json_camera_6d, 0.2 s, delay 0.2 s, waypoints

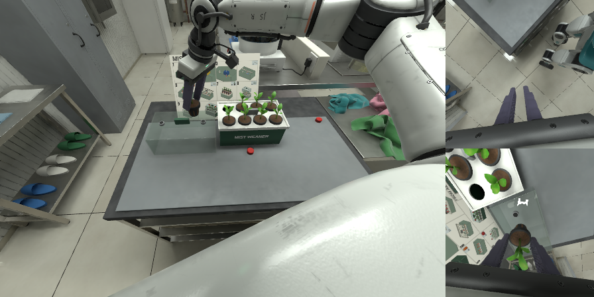R -110 -167 527, -31 46 83, -45 70 -55, 54. L -425 143 192, 0 62 79, 83 45 -35, 20. Base. Head -23 52. Camera 530, 0 -62 -78
{"right": {"position": [-0.110, -0.167, 0.527], "rotation": [0.837, 0.548, 0.006, -0.453, 0.699, -0.553], "gripper": 0.054}, "left": {"position": [-0.425, 0.143, 0.192], "rotation": [0.565, -0.647, 0.513, 0.825, 0.445, -0.347], "gripper": 0.020}, "base": [0.000, 0.000, 0.000], "head": [-0.396, 0.899]}

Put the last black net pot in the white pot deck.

{"right": {"position": [-0.030, -0.214, 0.564], "rotation": [0.835, 0.550, 0.007, -0.454, 0.696, -0.556], "gripper": 0.052}, "left": {"position": [-0.426, 0.144, 0.193], "rotation": [0.566, -0.646, 0.512, 0.825, 0.448, -0.346], "gripper": 0.020}, "base": [0.000, 0.000, 0.000], "head": [-0.394, 0.899]}
